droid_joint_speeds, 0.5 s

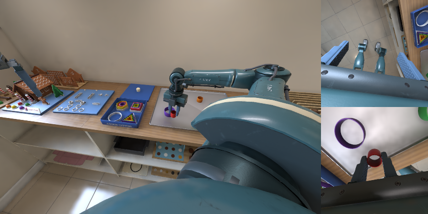R joints 76 91 -83 118 -93 84 -80, 338 -423 78, 0 0 -100, -96 -28 0, 31. L joints 122 12 -104 65 -59 98 -129, 511 57 323, 0 0 -100, 0 -100 0, 110. Torso joints 394. Base. Head -46 40. Camera 89 -61 482, 53 -55 -64, -72 -70 0

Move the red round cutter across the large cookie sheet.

[-0.04, 0.20, 0.02, -0.51, 0.09, -0.05, -0.49, 0.76, 0.00, 0.00, 0.00, -0.01, 0.00, 0.01, 0.00, 0.00, -0.004, 0.000, 0.000, 0.000, 0.00, 0.00]
